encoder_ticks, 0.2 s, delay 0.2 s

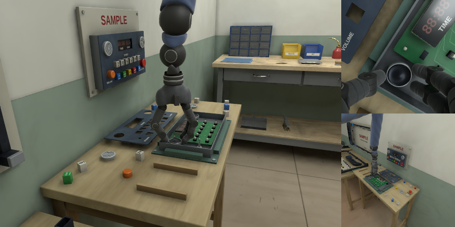R joints -25 123 -38 115 -20 6 -20, 383 -747 47, -1 0 -100, -70 71 1, 40, tips 0 -31 177, 15 31 179, -15 31 178. Torso joints 812. Base. Camera 1023 -329 404, -78 -53 -34, -55 83 -2
1764,3446,1612,3358,1815,2115,1823,40,0,-31,177,15,31,179,-15,31,178,812,0,0,2048

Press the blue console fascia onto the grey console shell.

1791,3477,1589,3371,1823,2137,1829,44,0,-34,177,15,33,179,-15,33,178,813,0,0,2048
